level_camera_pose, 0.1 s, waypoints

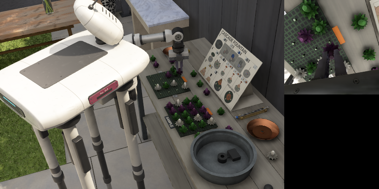R 114 1046 1612, 1 100 -1, 100 -1 -1, 12. Base. Camera 1959, -6 60 80, 99 10 0
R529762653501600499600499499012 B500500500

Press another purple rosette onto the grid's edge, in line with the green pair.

R528766655501600499600499500000 B500501499
